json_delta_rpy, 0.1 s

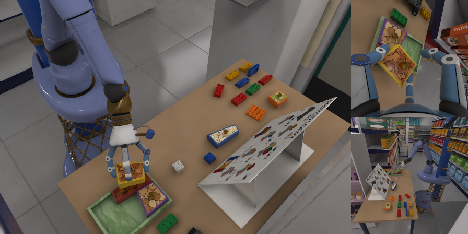R 554 13 128, 67 -25 -69, 1 -94 35, 81, tips 0 -55 147, 31 18 145, -48 28 146. Base. Camera 946 -69 873, -53 33 -78, 52 85 0

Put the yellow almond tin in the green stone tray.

{"arm": {"position": {"x": 4.6, "y": -10.9, "z": 0.1}, "rotation": {"roll": 0.0, "pitch": -0.1, "yaw": -6.6}, "grip": 0.47}}
